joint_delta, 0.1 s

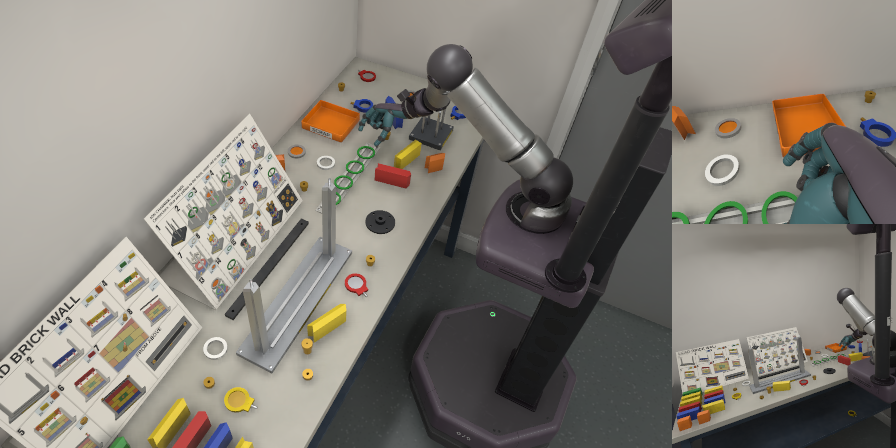R joints 0 52 -40 104 -64 -58 104, 592 -141 88, 28 56 -78, 90 -43 1, 43, tips 15 7 125, 15 87 125, 6 44 75, -10 41 66, -22 39 60. Torso joints 689. Base. Camera 1 1083 1258, 32 -56 -76, -86 -50 0

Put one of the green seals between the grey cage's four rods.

R550556533458510441480499t500500500i500500500m500500500r500500500l500500500 B500500500
